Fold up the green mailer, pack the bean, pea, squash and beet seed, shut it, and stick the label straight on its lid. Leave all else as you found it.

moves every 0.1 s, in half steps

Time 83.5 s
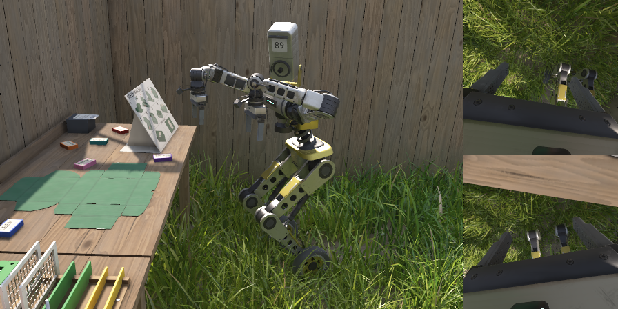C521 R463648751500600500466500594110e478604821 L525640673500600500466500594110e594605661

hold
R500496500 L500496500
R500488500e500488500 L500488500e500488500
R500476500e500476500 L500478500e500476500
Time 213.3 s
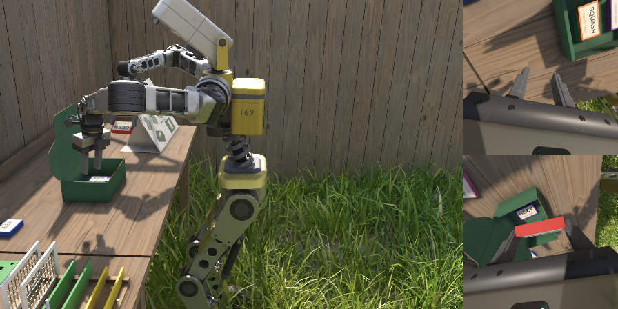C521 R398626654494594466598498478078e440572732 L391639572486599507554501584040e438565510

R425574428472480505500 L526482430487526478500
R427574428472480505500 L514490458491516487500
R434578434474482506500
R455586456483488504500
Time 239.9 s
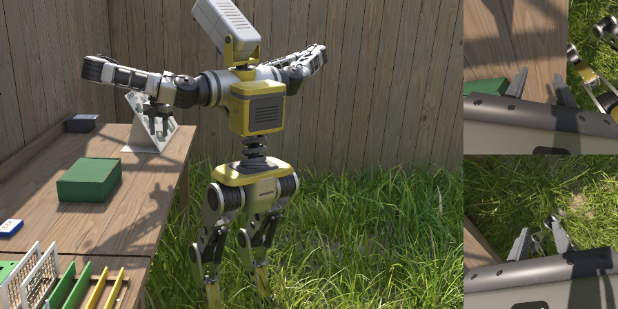C521 R525641728500600500598500482040e594568733 L429641676500600500592500461046e389566614

L501500501 B565495428
B564495430
B560496434
B554497440
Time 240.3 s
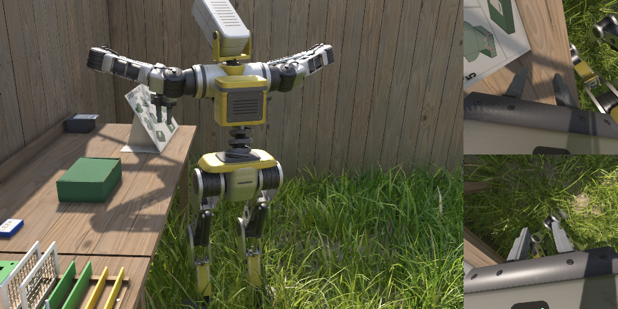C521 R535641749500600500593500462040e603568739 L429641718500600500582500443046e377566667

B547498448
B538498458
B527499470
R499498497 L500500496 B516500482
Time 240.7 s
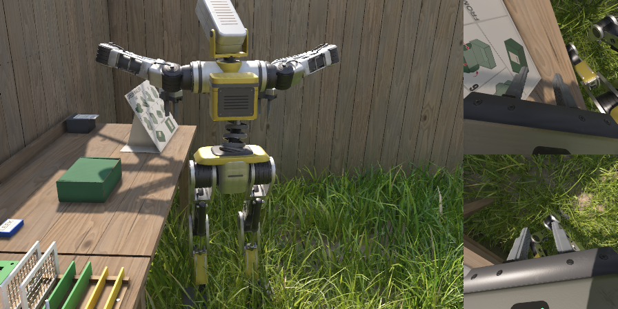C521 R541641760500600500588500452040e609568742 L433641741500600500575500434046e376566701

hold
R498498499
hold
hold
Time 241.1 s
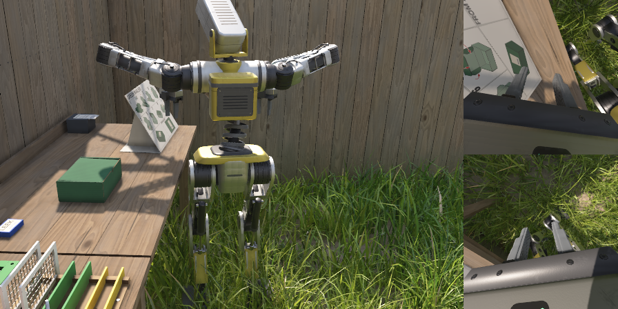C521 R541641760500600500588500452040e609568743 L433641741500600500574500433046e375566703

L499500502
hold
hold
L469478520504496505500
L438454542509492509497
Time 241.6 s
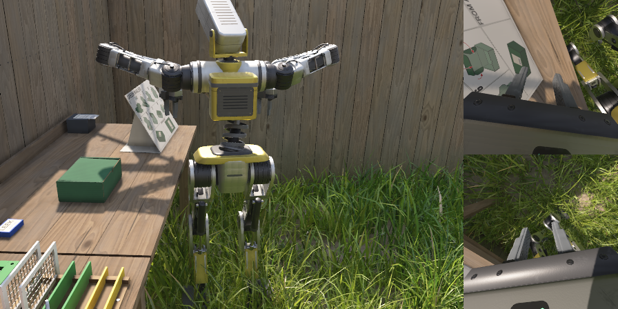C521 R541641760500600500588500452040e609568743 L431639743499600501575502434046e375566702

L420440556512490511500
L414436559514490512497
L410434562515490514500
L410432562515488514500
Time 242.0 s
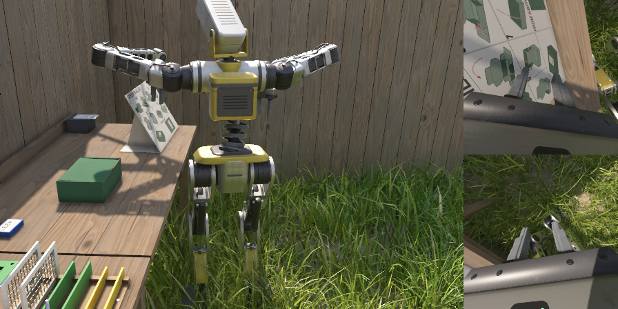C521 R541641760500600500588500452040e609568743 L412626756490599511579515441041e373566694

L411432560515488514500e503482490
L411434560515490514496
L409438564515490514500
L407446565515488514500
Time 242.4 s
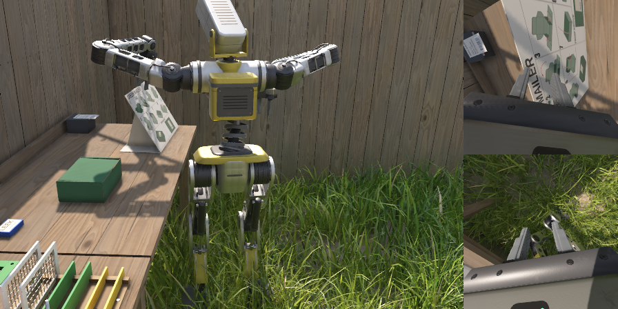C521 R541641760500600500588500452040e609568743 L393611769479596520582528450037e373563693

L401458566515488514500
L399472570515488514497
L397486573515490514500e511490530
L396498573515490514500e513494536
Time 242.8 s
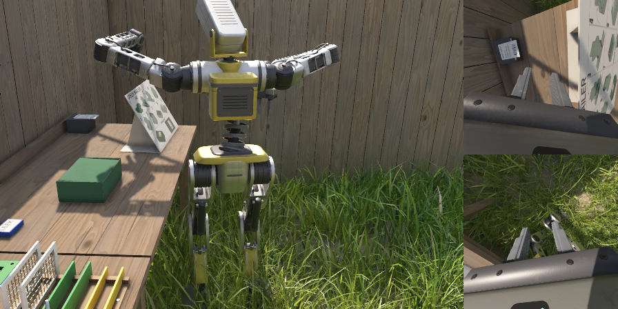C521 R541641760500600500588500452040e609568743 L371604784468590528582541461034e375561698

L396504573515488514500e515500541
L396508573516488513497e518506549
L396514573518490514500e519512555
L400526568517490515500
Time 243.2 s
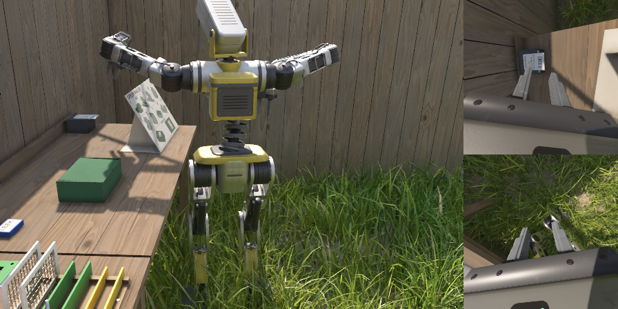C521 R541641760500600500588500452040e609568743 L348606800457584535581553473031e379562709

L416552558518488518500
L438582547518486518496
L463606528519488516500
L485618512518490514500
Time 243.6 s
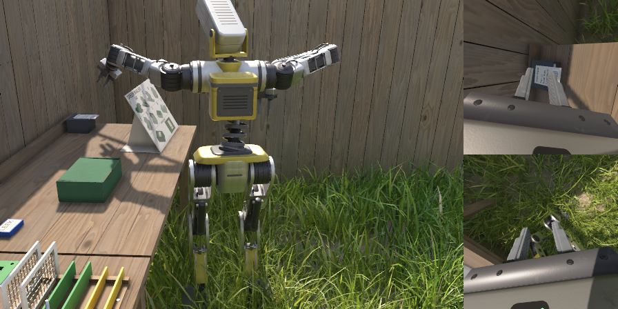C521 R541641760500600500588500452040e609568743 L334621809444573539575565488027e382571718

L498620499514492512500
L501614494512492508500e496562503
L497602483508494506500
L493590474
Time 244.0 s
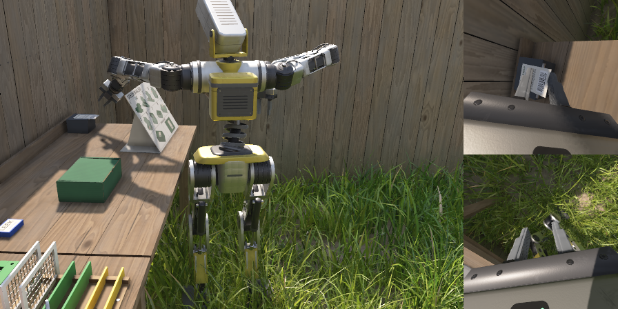C521 R541641760500600500588500452040e609568743 L333645808437565542571570498027e381583719

L493576470502500501500
L492562471
L496536482
hold
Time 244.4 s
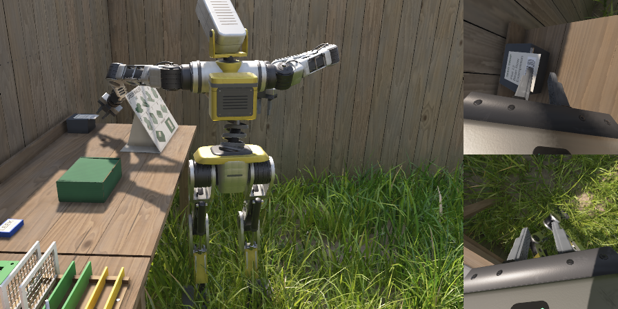C521 R541641760500600500588500452040e609568743 L332658803436565542571571499027e380589717

hold
hold
hold
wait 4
L491498495500502500500
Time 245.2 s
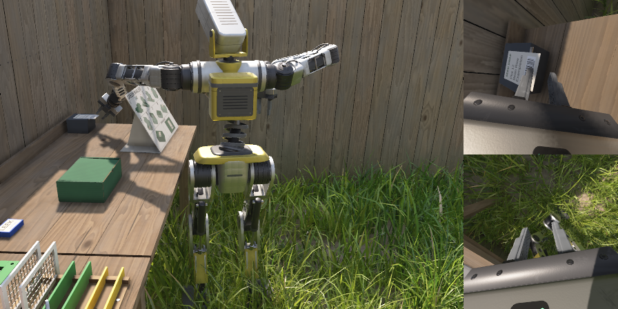C521 R541641760500600500588500452040e609568743 L332658802436565542571571499027e380589717

L480496494
L471498496500502500500
L470502501
L481502502
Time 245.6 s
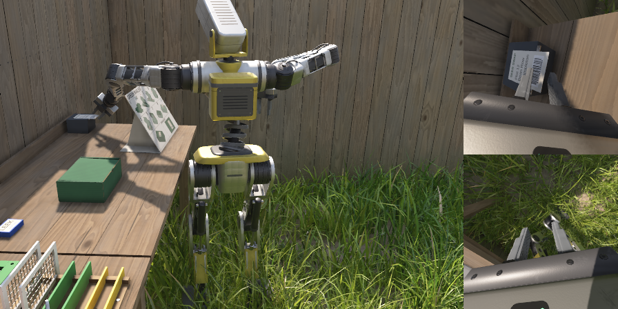C521 R541641760500600500588500452040e609568743 L326658802437565543571571497027e380589717

L493500501500500500486
L496494500
L496488500500500500478
L494484499
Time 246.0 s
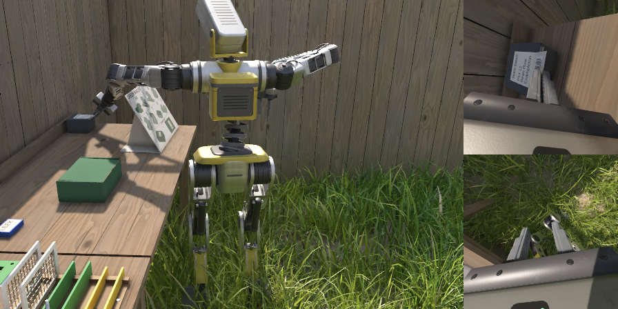C521 R542641760500600500588500452040e609568743 L325655802437564543570571498002e380589716

L494496499
L498504499
hold
hold
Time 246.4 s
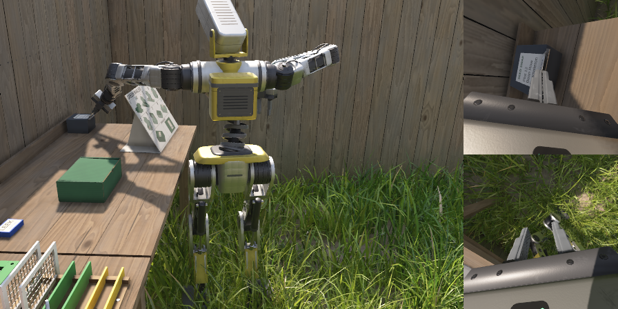C521 R542641760500600500588500452040e609568743 L324654802437564543570571498000e380588716

L494494499
L485478499
L480456499
L488442501e493470492
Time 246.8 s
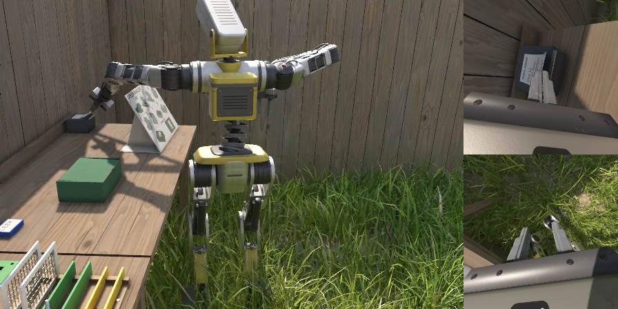C521 R541641760500600500588500452040e609568743 L321649802437565543571571498000e379587715

L494426499e491462487
L497414501e491460482
L498402499500506500500
L500394500500514500500
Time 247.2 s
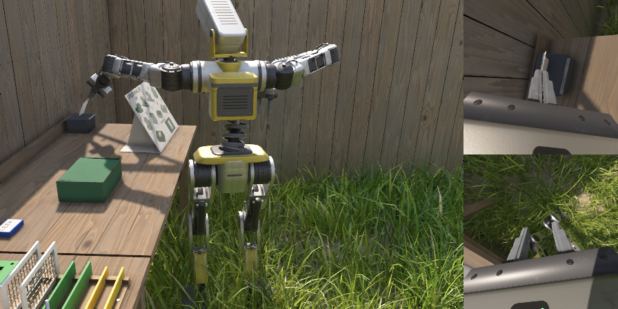C521 R541641760500600500588500452040e609568743 L321631802438565544571571496000e377578711

L505388498500522500500
L516390495500530500500
L547406483500534500500
L578428475500536500500e479486422
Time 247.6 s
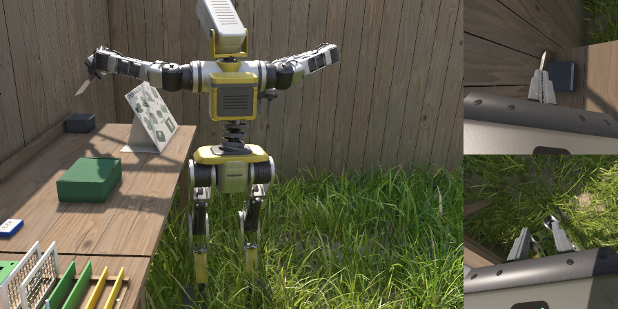C521 R541641760500600500588500452040e609568743 L326608800448565556569570482000e373572700

L598450467500534500500e482498421
L609468463500532500500e485510427
L612478461500532500500
L614478461500532500500
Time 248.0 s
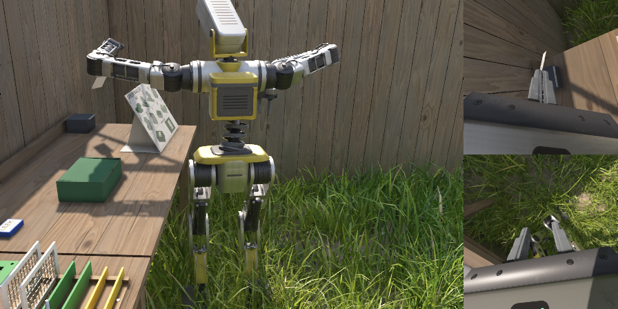C521 R541641760500600500588500452040e609568743 L348599792463564567562571466000e370574684

L614476461498532499500
L614476461498532499500
L615476460500532500500
L615478460500532500500
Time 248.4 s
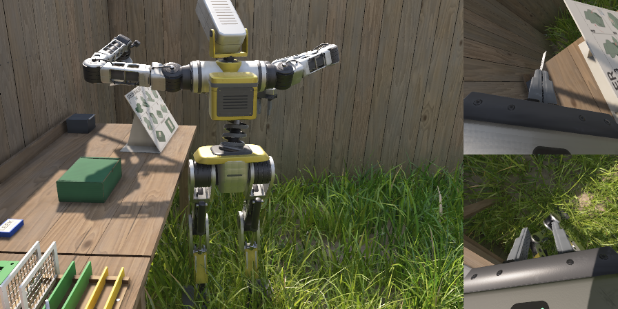C521 R541641760500600500588500452040e609568743 L372593783480564574551571452000e369578675

L614476461499532497500
L616476462499532497500
L615476464498532499500
L614476466498530499500
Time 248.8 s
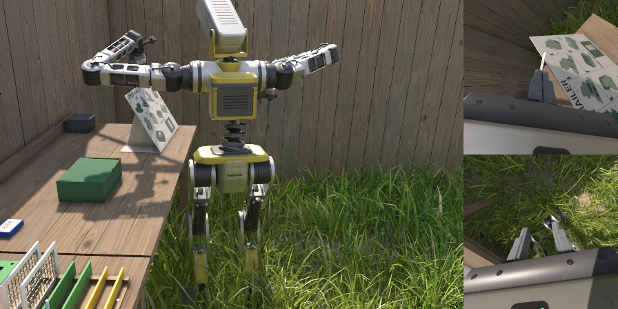C521 R541641760500600500588500452040e609568743 L397588775498564577539571441000e369579672

L613476468498532499500
L613476468498532499500
L614474461501532498500e505470516
L615474455501532498500
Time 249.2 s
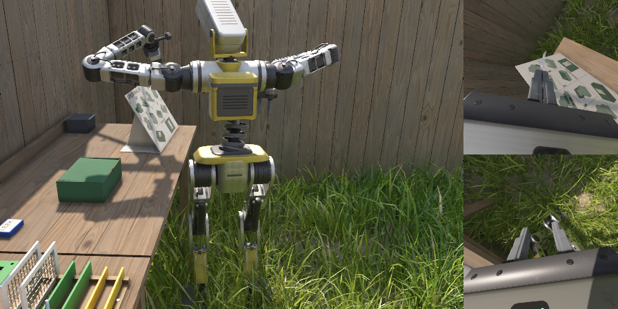C521 R541641760500600500588500452040e609568743 L421582767516564575524571434000e369574675

L609476450498530499500
L594482451498526499500
L557488468498516499500
hold
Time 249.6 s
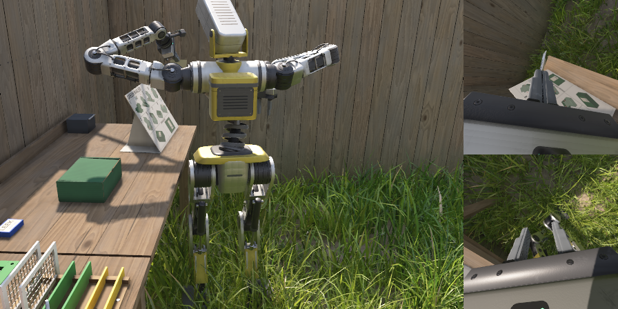C521 R541641760500600500588500452040e609568743 L440578757529565571512571430000e370568679

L502500501
L499502502501500498500
hold
hold
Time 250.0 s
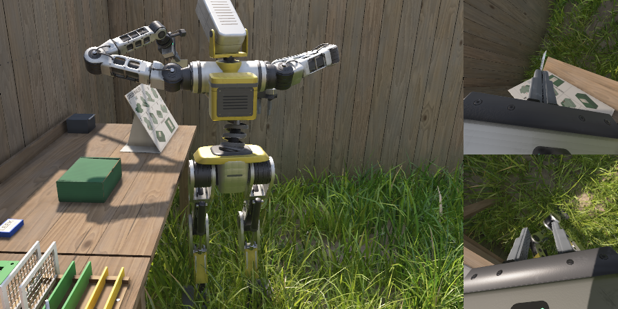C521 R541641760500600500588500452040e609568743 L441578757529564571512571430000e370568678

B499500501
B494500506
B484500516
B473499529
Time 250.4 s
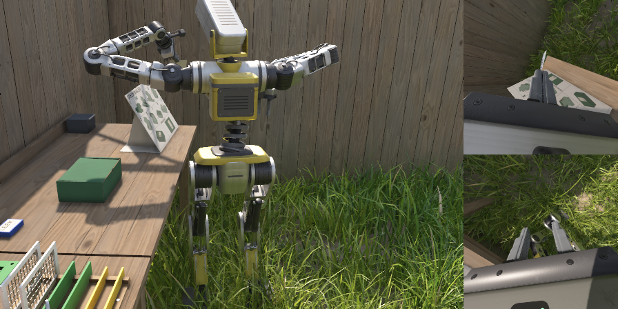C521 R540641759500600500589500453040e608568742 L439578754528565571514570430000e371568673

R499498497 B462499540
B453498550
L499498497 B446497557
B440496564
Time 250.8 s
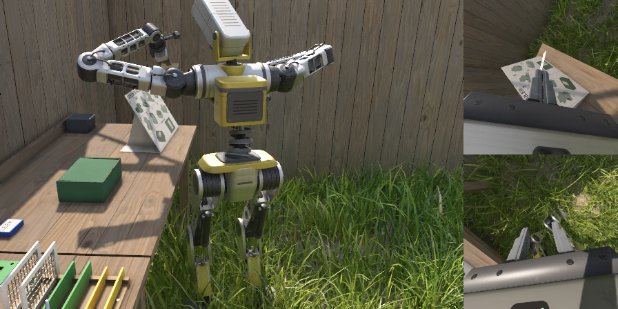C521 R533641747500600500593500464040e602568738 L434578730519565574522571433000e377568635

R500500500 L500498497 B436496568
R498500499 B434496571
B434496570
B436496568
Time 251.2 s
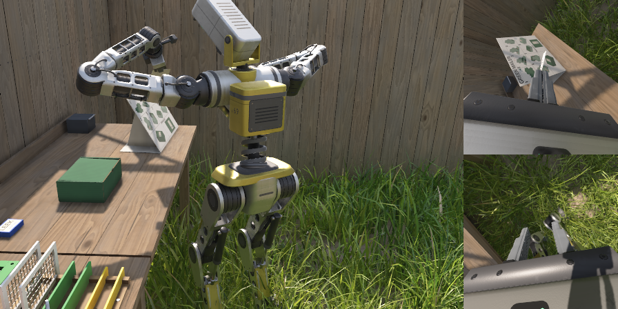C521 R524641722500600500599500487040e593568731 L431578682502564577537571440000e395569583

B440496564
R501500502 B446497558
B453498550
L501502504 B462498541
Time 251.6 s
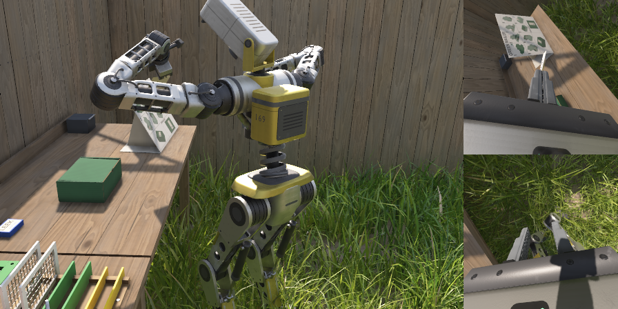C521 R522641702500600500600500505040e588568723 L438578646488564576547571447000e420569542

B472499530
B483499518
R499502503 B494500508
R501502502 B502500508
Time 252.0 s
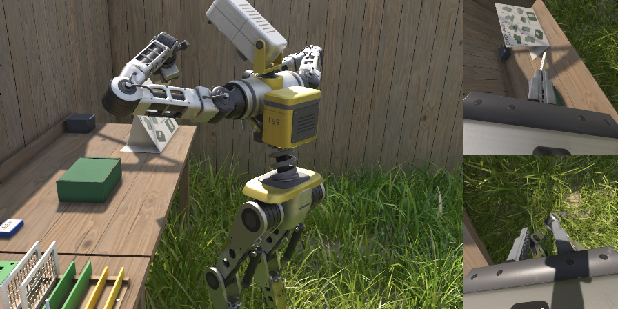C521 R522641695500600500599500511040e587568720 L442578634483564575550571451000e430569529

B507501516
B511501529
B514501541
R498500501 B517500551
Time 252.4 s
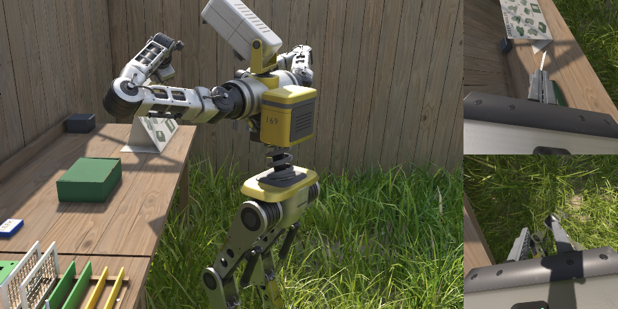C521 R511641696500600500598500519040e574568727 L436578629477564573554571455000e433568524

R498500501 B520501559
B523501566
R497500499 L497500499 B525502572
B527502576
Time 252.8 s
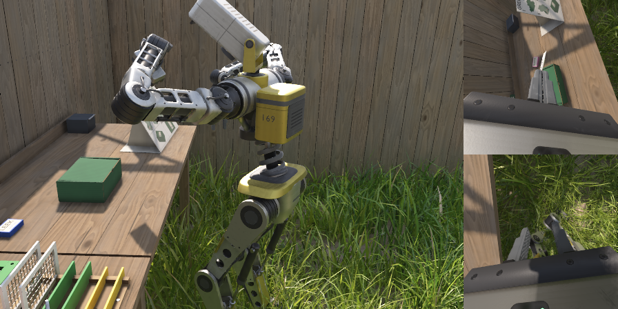C521 R485641696500600500593500538040e541568738 L425578615463564567562571466000e442569511

L500500498 B527502578
B527502578
B526502576
B525502573
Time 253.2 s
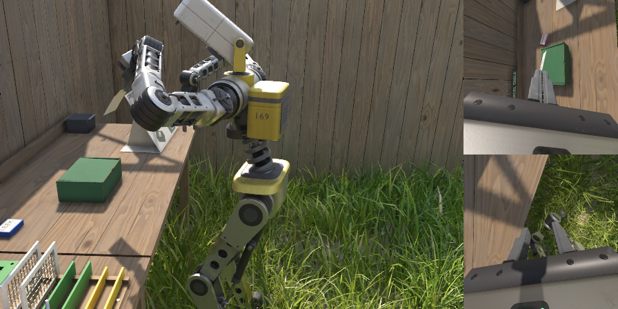C521 R456641688500600500581500559040e500568742 L415578596449564557568571481000e457569498

B524501568
B521501561
B518501552
B515501542
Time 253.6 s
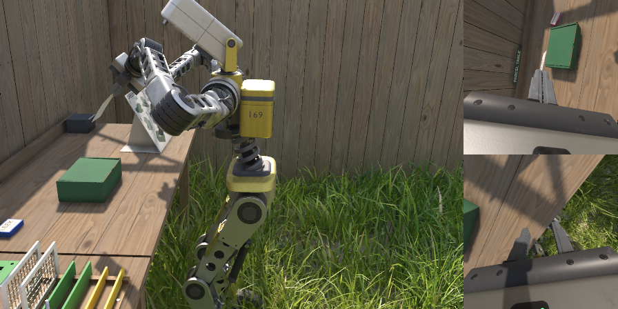C521 R435641679500600500570500571040e467568738 L412578581440564547570571493000e471569491

B511500531
R501500502 L499500504 B507500520
B503500509
hold
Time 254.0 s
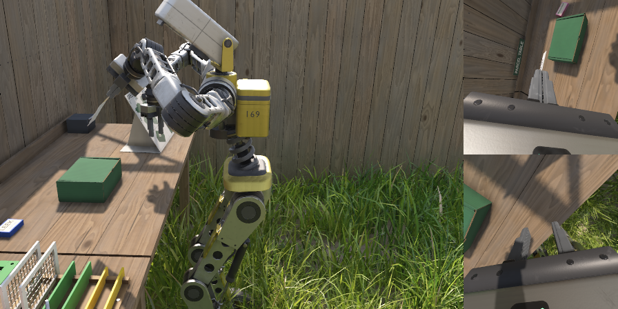C521 R426641673500600500564500577040e456568736 L411578573436564542571571499000e475568489

hold
hold
hold
L484522525
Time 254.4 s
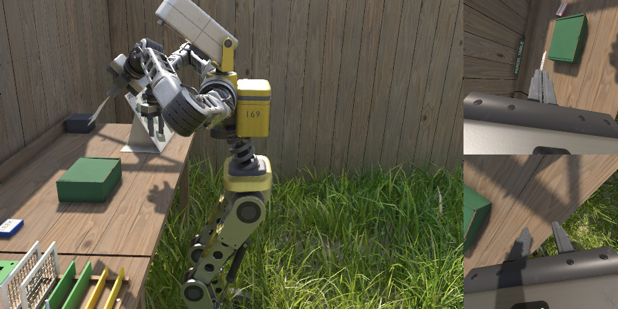C521 R427641673500600500564500577040e456568736 L411578573436564542571571499000e475568489

L469546549
L458564565
L453568569
L445570574
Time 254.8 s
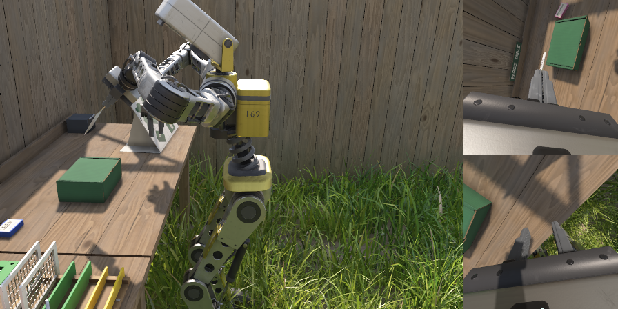C521 R426641673500600500564500577040e456568736 L402590586436565542571571499000e462562495

L438570576e405474562
L438570576
L443570575
L453570574
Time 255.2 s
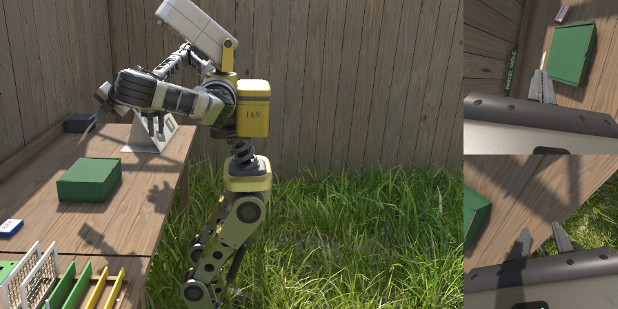C521 R426641673500600500564500577040e456568736 L390605602436565542571570499000e442559510

L460570574
L462570574500502500500
L462570574
L461570570e448538578
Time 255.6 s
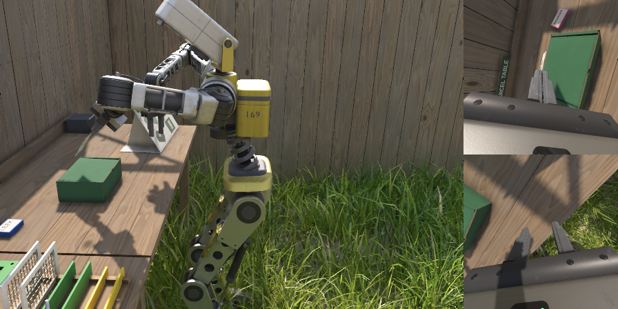C521 R426641673500600500564500577040e456568736 L381621618437565543571570498000e426566526

R494500498498502499495 L462570564
R467502490494514498500 L472566544
R437504481490526497490 L486560521
R412504472487534494500 L494548505
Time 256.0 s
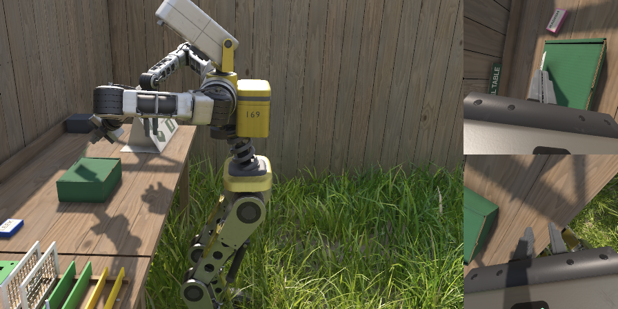C521 R419641671501600496571502570028e453568734 L376635628437565543571570498000e420576537

R403504469485538494493e450496464 L501536502
R397504468483542495500e449500460 L508526500
R394504469483542495493e451508461 L513522500
R394504469485542495500e450514456 L513520498
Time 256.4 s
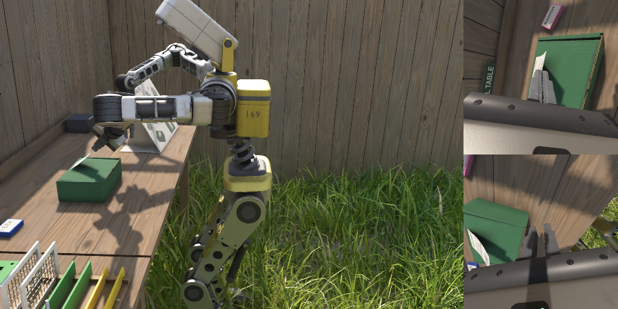C521 R398642664503599484589505546014e441569725 L377641628437565543571570498000e419580538

R394504469485542495495e453518455 L515524500
R395504467483542495500e454522451 L515528500
R397506468483542495493e455524447 L515530500
R404512464486538498500 L513528498
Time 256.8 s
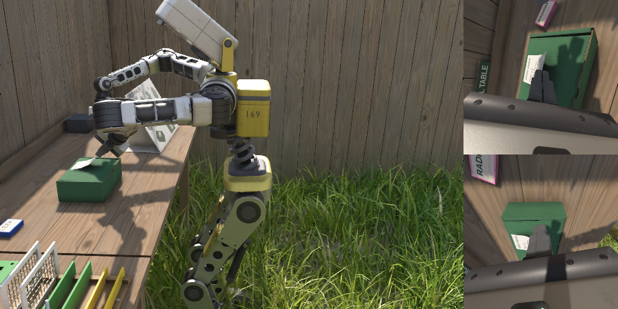C521 R375643657501596472599504515000e431573714 L380647628437565543571570498000e419585538

R419520457488534499500 L513524500
R448528451492522498500 L508518500
R474532455496510499500 L504512499
R490522470
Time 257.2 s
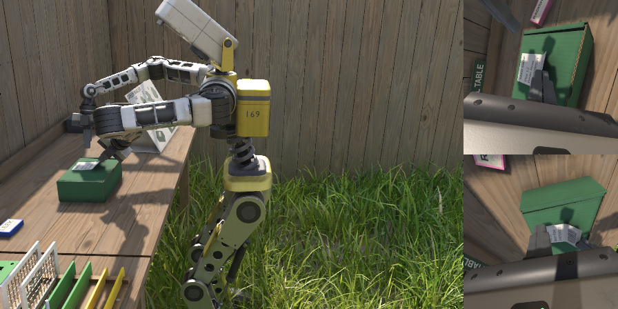C521 R363649647497594466600502498000e424579703 L382651628437565543571570498000e419588538

L500502500
hold
hold
hold
hold
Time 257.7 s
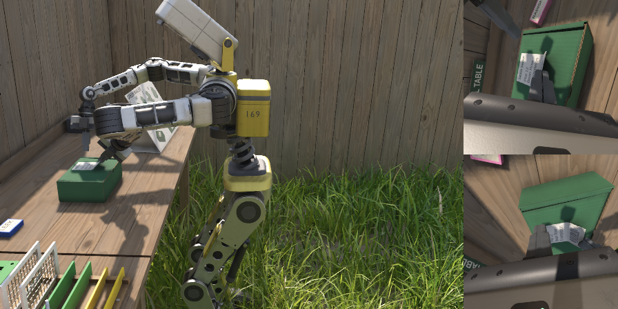C521 R362650646497594466600503498000e423580702 L382652628437565543571570498000e419588538

R499506468
R497512439
R499518427
R498522435
